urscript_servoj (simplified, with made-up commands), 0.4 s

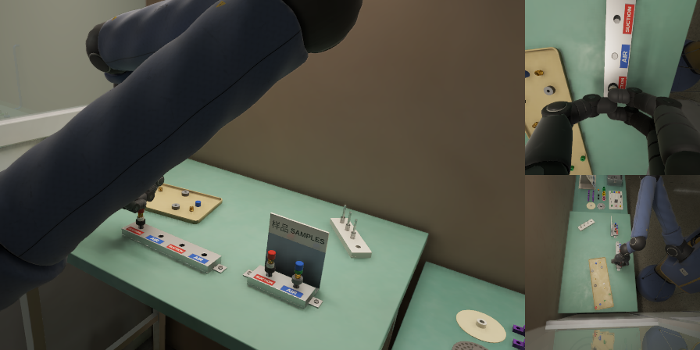R joints 5 129 6 132 -68 35 6, 466 -486 68, 0 -1 -100, -69 73 -1, 0, tips 0 -5 154, 15 2 155, -15 3 157. Torso joints 432. Base. Camera -394 -479 501, 88 -30 -37, -28 -95 9
servoj([0.0877, 2.2586, 0.0992, 2.3106, -1.1951, 0.6078, 0.1050])
rq_move(255)
set_thumb([0.000, -0.005, 0.154])
set_index([0.015, 0.002, 0.155])
set_middle([-0.015, 0.003, 0.157])
set_torso([0.432])
set_base([0.000, 0.000, 0.0000])

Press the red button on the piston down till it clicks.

servoj([0.1075, 2.2597, 0.0993, 2.3112, -1.1990, 0.6184, 0.0944])
rq_move(232)
set_thumb([0.000, -0.019, 0.159])
set_index([0.015, 0.017, 0.160])
set_middle([-0.015, 0.017, 0.160])
